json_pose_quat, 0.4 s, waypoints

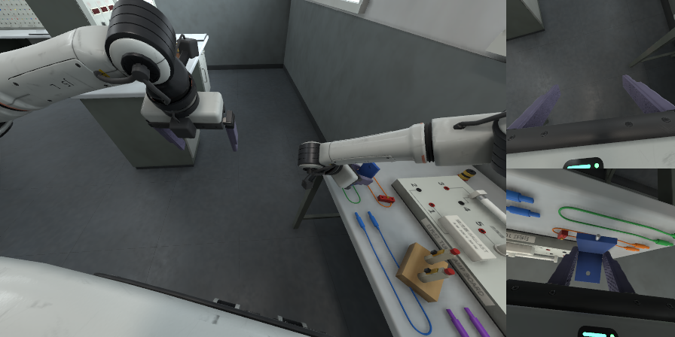R 569 -256 66, 38 -76 -53, 90 44 1, 50. L 449 201 210, 41 7 -91, 18 -98 0, 128. Base. Head 12 48. Camera 147 17 494, 65 14 -75, 21 -98 0
{"right": {"position": [0.569, -0.256, 0.066], "rotation": [0.416, 0.465, 0.740, -0.252], "gripper": 0.050}, "left": {"position": [0.449, 0.201, 0.210], "rotation": [0.018, -0.973, -0.086, -0.212], "gripper": 0.128}, "base": [0.000, 0.000, 0.000], "head": [0.214, 0.844]}

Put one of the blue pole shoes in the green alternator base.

{"right": {"position": [0.562, -0.267, 0.161], "rotation": [0.338, 0.564, 0.712, -0.246], "gripper": 0.030}, "left": {"rotation": [0.015, -0.973, -0.087, -0.211]}}
